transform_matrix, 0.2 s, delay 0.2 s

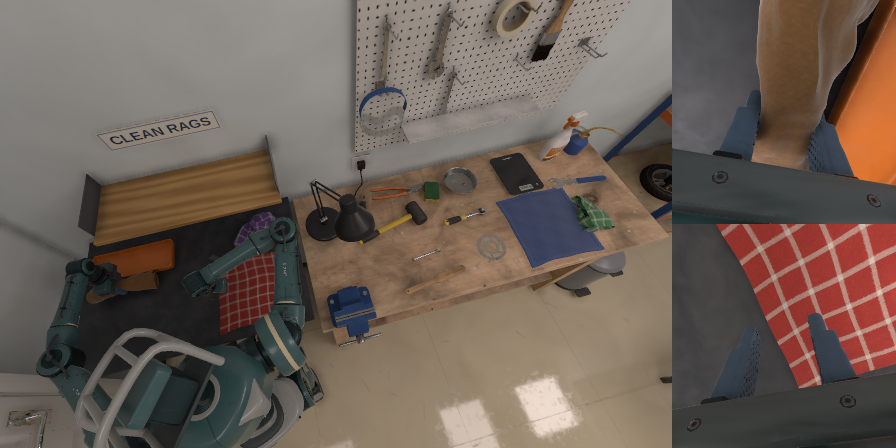R 376 -96 131, 24 -7 -97, -55 -83 -8, 40. L 626 230 62, -2 -4 -100, 94 -33 -1, 34. Base. Camera -163 -303 1218, 41 -23 -88, -55 -83 -4
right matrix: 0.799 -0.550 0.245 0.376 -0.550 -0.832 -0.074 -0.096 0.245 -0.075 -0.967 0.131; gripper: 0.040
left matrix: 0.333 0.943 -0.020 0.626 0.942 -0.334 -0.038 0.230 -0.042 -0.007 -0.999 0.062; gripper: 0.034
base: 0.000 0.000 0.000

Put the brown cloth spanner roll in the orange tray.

right matrix: 0.799 -0.549 0.245 0.376 -0.550 -0.832 -0.074 -0.096 0.245 -0.076 -0.967 0.131
left matrix: 0.333 0.943 -0.026 0.635 0.939 -0.334 -0.083 0.228 -0.087 0.003 -0.996 0.060; gripper: 0.025
